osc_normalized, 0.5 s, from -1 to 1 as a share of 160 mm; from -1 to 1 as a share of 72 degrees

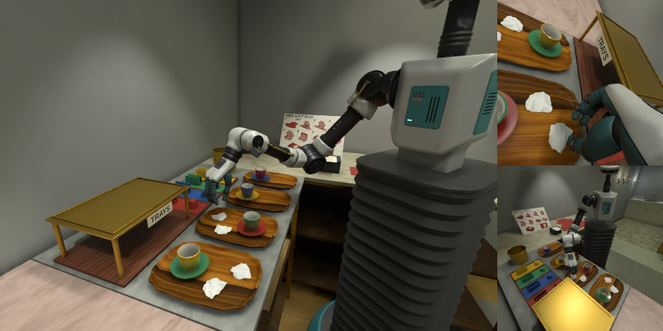R 536 -371 80, 0 0 -100, 98 18 0, 21, tips 15 29 124, 24 65 125, 6 65 125, -10 40 66, -21 39 60. Base. Camera 819 287 445, -49 -81 -32, -86 51 2

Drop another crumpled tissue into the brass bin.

[-0.005, -0.011, -0.311, 0.002, 0.000, -0.008, 0.48, 0.000, 0.000, 0.000, 0.000, 0.000, 0.000, 0.000, 0.000, 0.000, 0.000, 0.000, 0.000, 0.000, 0.000, 0.000, 0.000, 0.000, 0.001]
